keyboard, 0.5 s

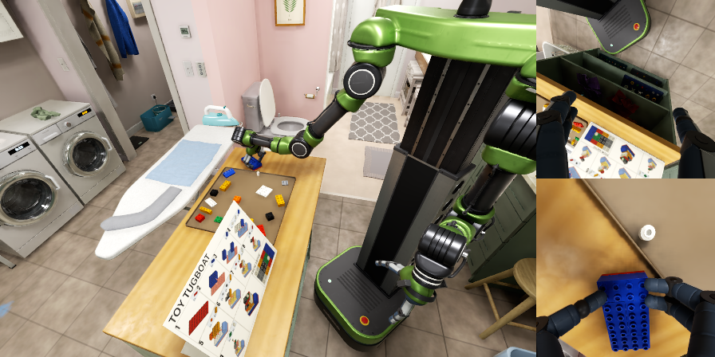R -125 855 1134, 1 100 1, -79 1 -61, 44, tips 0 -31 128, 12 30 129, -12 30 130. L 301 717 323, -25 92 32, -6 31 -95, 126, tips 0 75 145, 12 -74 147, -12 -74 147. Base. Camera 880, -4 65 76, 100 6 0

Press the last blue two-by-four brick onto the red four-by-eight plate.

R> a3 r23 w2 q1 z7 thumb 0 -16 8 index 0 12 5 middle 0 12 5 L> a2 w1
